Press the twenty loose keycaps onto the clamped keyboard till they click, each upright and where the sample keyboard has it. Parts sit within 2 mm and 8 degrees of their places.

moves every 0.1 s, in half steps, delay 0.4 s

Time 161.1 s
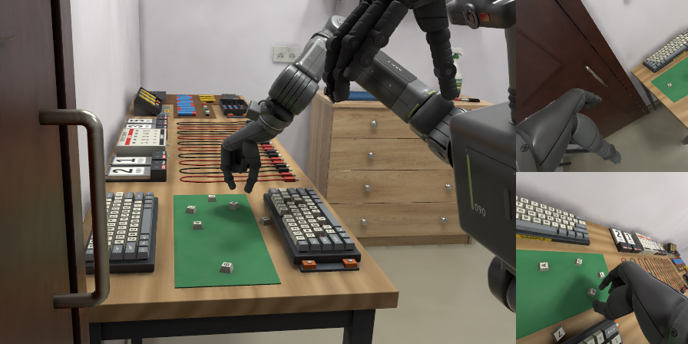C516 R492582505502600500414502551011t515529624i515566625m507543574r490540566l478539560e545514562 L533514381500600500599500517096t515512623i521394624m504394625r487393622l472396602e601518347

hold
R502514504t500502500i500497500
R502528504500502500500t500504500i501495500
R502526504t500504500i501494500
Rt500504500i501494500
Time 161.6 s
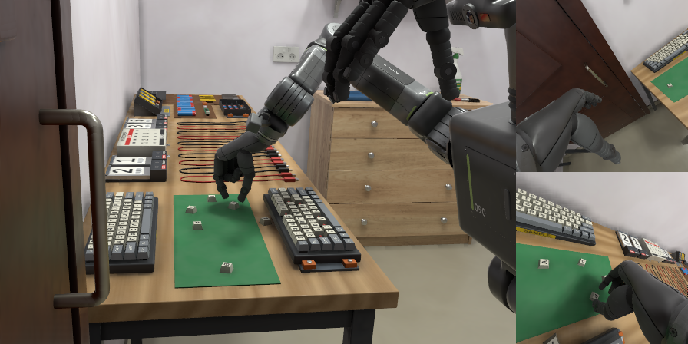C516 R490587506500600500411500546011t515529624i515566625m507543574r490540566l478539560e544518565 L533514381500600500599500517096t515512623i521394624m504394625r487393622l472396602e601518347

R503504501500500500500t500504500i501495500
Rt500504500i501494500
Rt500503499i500495498
Rt501504498i501494497m500500498r500500498l501501498
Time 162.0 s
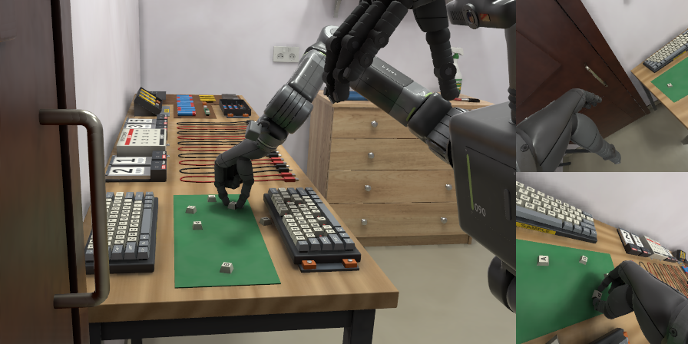C516 R490590507500600500411500546005t515532624i516561626m507543574r490540566l478539560e543519565 L533514381500600500599500517096t515512623i521394624m504394625r487393622l472396602e601518347

Rt500507498i501492497m500500497r500500497
R504502500i501491498m500500497r500500497l501500497
R504490500t500506499m500500497r500500497l500500498e504490495
R506480499499498498500
